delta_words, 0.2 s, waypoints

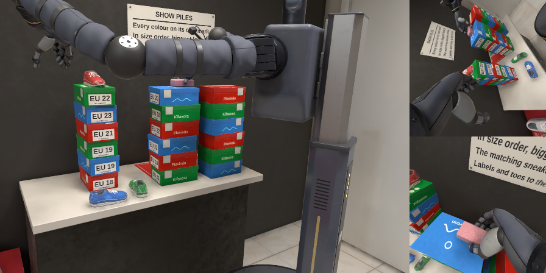R -86 94 1357, -34 91 -23, -53 1 85, 38, tips 17 21 124, 22 74 125, 5 74 125, -13 73 121, -28 74 109. L -444 36 972, -41 87 28, -56 0 -83, 68, tips 15 -5 124, 21 -88 125, 4 -88 125, -13 -88 121, -27 -90 109. Base. Camera 508, 1 23 97, 100 -4 0

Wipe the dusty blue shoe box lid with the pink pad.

R left 66 down 2 near 35 tipaway 0 close 14t498512497i499493499m499497500r500498500l500500500 L left 1 down 2 tipaway 0 open 1t500500500i500499500m500499500r500500500l500499500 B500500500
